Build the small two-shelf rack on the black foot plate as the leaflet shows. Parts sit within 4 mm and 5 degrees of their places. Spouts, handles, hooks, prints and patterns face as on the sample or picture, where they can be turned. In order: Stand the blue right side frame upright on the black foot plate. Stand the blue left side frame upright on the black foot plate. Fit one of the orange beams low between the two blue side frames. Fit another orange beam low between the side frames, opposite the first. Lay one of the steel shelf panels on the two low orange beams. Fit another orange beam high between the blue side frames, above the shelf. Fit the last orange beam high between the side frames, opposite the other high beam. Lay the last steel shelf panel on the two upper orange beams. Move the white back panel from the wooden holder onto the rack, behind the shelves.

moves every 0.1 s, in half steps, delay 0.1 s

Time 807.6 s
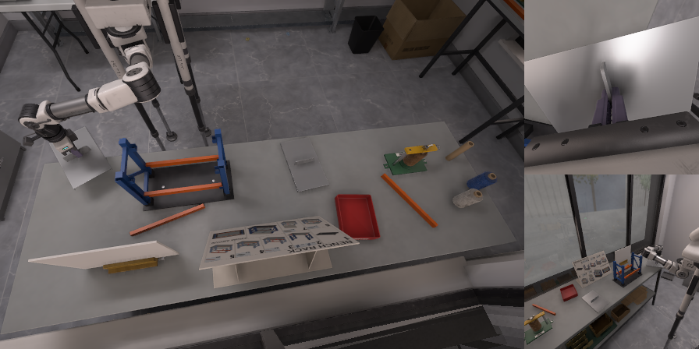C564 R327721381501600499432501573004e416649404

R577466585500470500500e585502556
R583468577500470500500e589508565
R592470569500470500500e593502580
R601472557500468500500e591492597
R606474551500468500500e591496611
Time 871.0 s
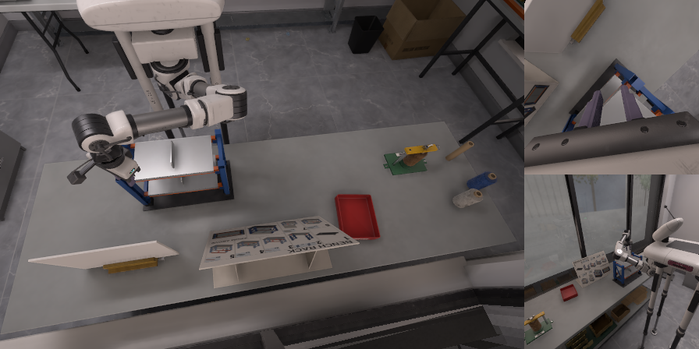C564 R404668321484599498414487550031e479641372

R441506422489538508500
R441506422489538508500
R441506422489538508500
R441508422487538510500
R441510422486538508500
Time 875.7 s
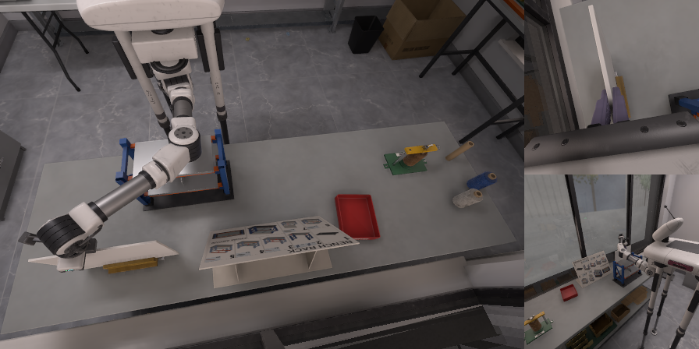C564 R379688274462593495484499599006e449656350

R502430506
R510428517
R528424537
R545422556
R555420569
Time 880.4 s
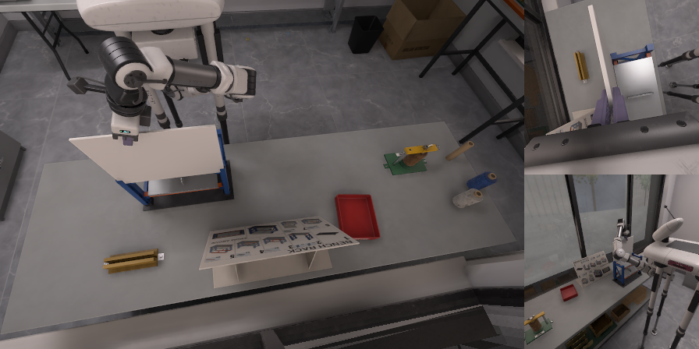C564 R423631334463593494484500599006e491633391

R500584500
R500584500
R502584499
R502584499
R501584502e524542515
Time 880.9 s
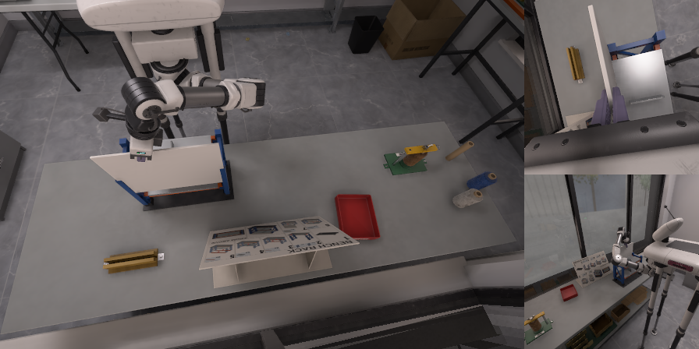C564 R423653334463593494484500599006e498645392

R501584502
R500582500
R500570500
R500552500
R501528502
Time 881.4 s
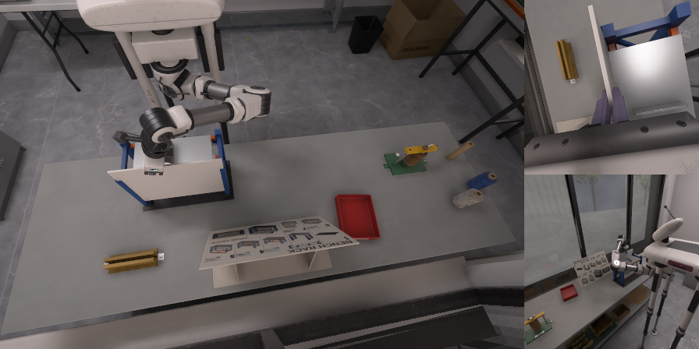C564 R423673334463593494484500599006e503656395

hold
R500500500
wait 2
R500502500
R500506500
R502510499
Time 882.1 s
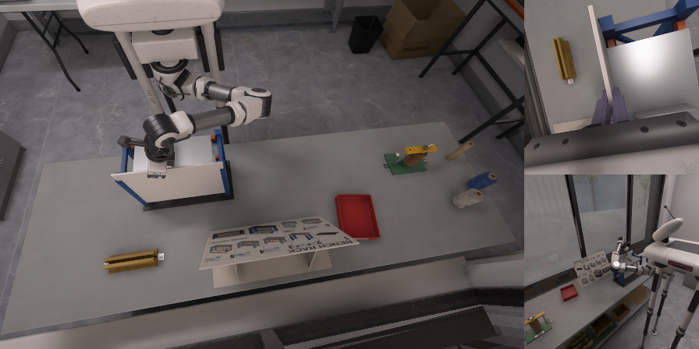C564 R423677334463593494484500599006e504659395

R503510500
R503510500
R500512500
R500510500
R500498500
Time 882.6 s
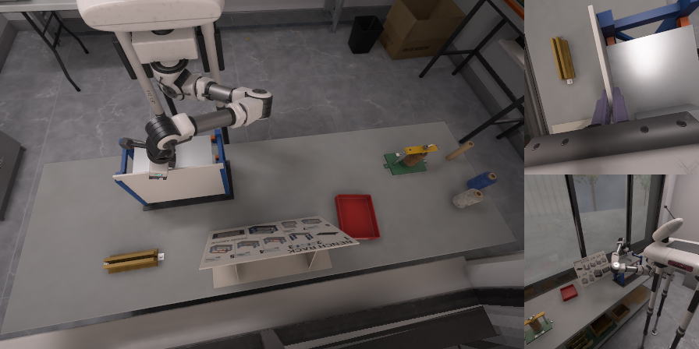C564 R423679334462592494485500599006e505660396

hold
hold
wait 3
R500498500500500500515
hold
hold
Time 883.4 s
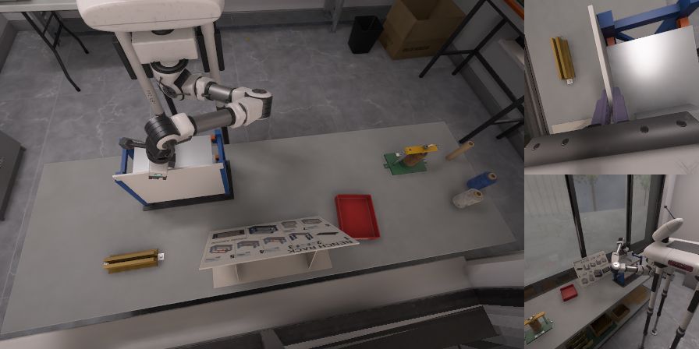C564 R423679334462593494484500599006e504660396

hold
hold
hold
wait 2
R500478500
R500454500
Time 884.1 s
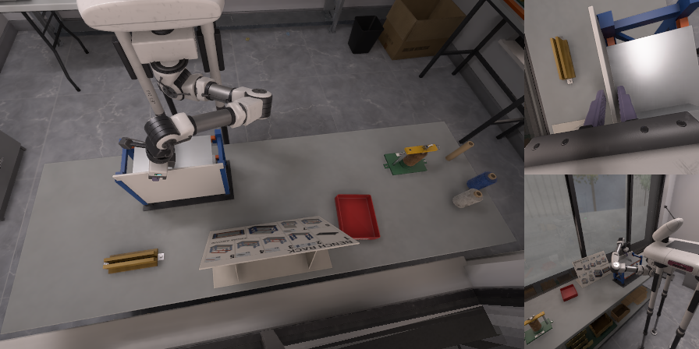C564 R423679334463593494484500599021e504660395

R499434506
R497424512500500500539
R494416522
R493414528
R494428525
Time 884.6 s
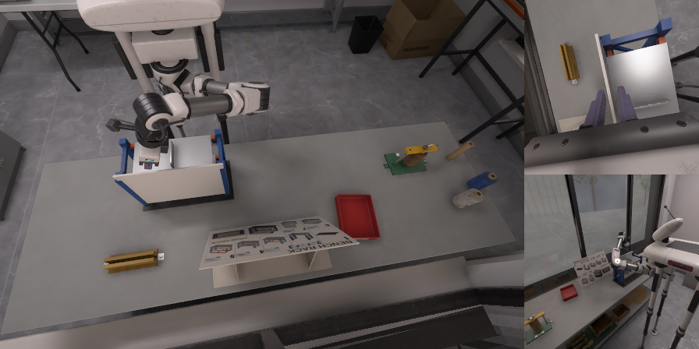C564 R422658338463593494484500599033e501648395

R496450518
R499474508
hold
hold
hold
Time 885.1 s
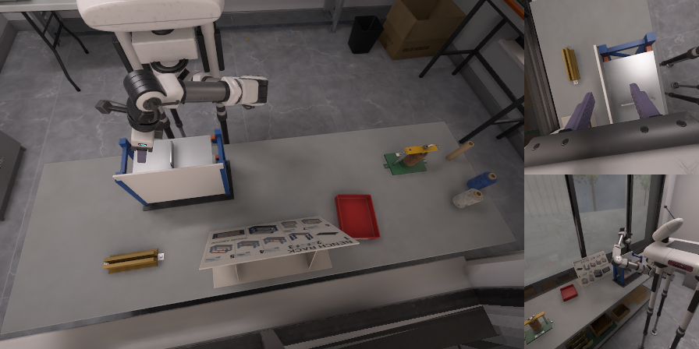C564 R422651340463593494484500599060e500645396

hold
hold
hold
hold
hold
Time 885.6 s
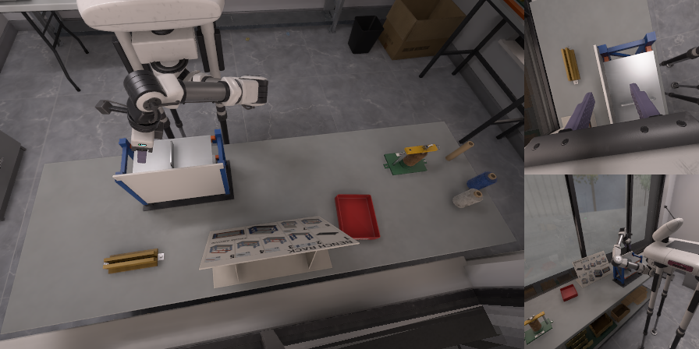C564 R422651340463593495484500599060e500645396

hold
hold
hold
hold
hold
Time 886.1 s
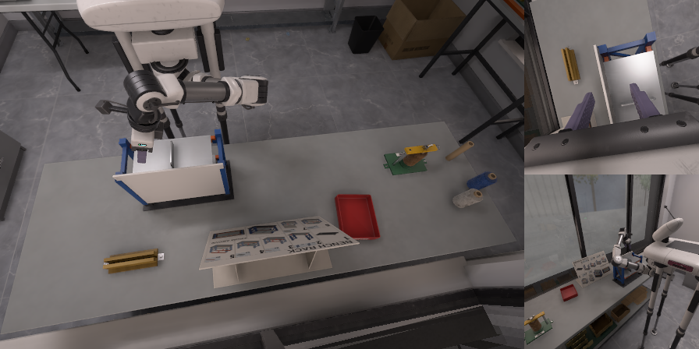C564 R422651340463593495484500599060e500645396

done
